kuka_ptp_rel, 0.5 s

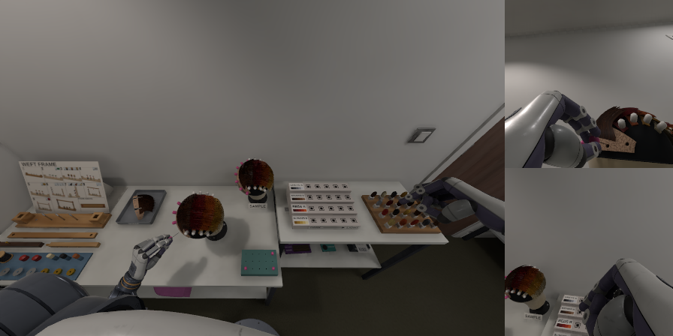R joints 76 102 -80 131 105 -23 24, 440 -284 521, 18 62 -76, 96 5 26, 0, tips 21 44 81, 18 48 125, 6 44 75, -10 40 66, -22 39 59. L joints -31 13 27 77 -17 84 47, 306 375 244, 91 -40 -10, -11 0 -99, 3, tips 15 -36 125, 24 -55 125, 6 -54 126, -10 -43 56, -22 -42 51. Torso joints 892. Base. Head 13 44. Camera 130 19 857, 70 17 -70, 23 -97 0

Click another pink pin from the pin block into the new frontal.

L: PTP_REL {A1 0.67, A2 -0.02, A3 -0.43, A4 -0.18, A5 -0.22, A6 -0.48, A7 -0.22}
L: GRIP(0.0)
